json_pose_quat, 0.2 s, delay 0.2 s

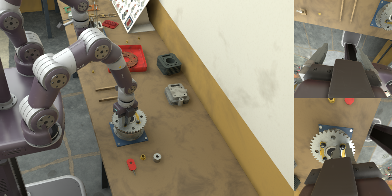R 400 -83 109, -1 0 -100, -96 -29 1, 18. L 285 221 311, 1 1 -100, -1 -100 -1, 94. Base. Camera 88 -1007 1199, 29 66 -69, 94 -32 9
{"right": {"position": [0.400, -0.083, 0.109], "rotation": [0.002, 0.803, -0.597, -0.003], "gripper": 0.018}, "left": {"position": [0.285, 0.221, 0.311], "rotation": [0.003, -1.000, 0.004, -0.004], "gripper": 0.094}, "base": [0.000, 0.000, 0.000]}

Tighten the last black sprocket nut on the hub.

{"right": {"position": [0.400, -0.083, 0.116], "rotation": [0.003, 0.878, -0.479, -0.003]}}
